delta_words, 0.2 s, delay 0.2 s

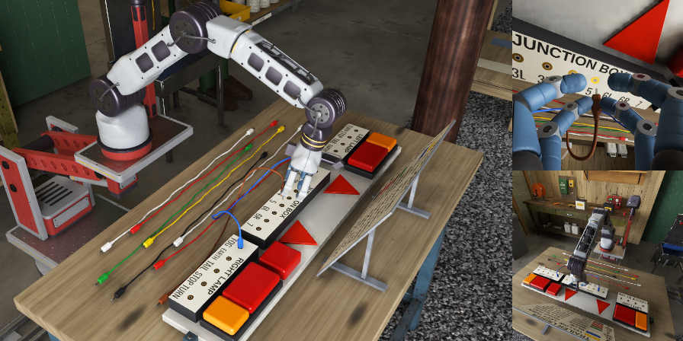R 98 852 1059, -26 96 -1, -16 -5 -99, 20, tips 18 -18 131, 18 18 131, -18 9 144, -18 -13 146. Base. Camera 1807, 1 60 80, 100 -1 0

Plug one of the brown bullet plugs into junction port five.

R left 1 down 25 near 2 tipaway 3 tipleft 1 close 1t500500500i500500500m500483491r500520490 B500500500
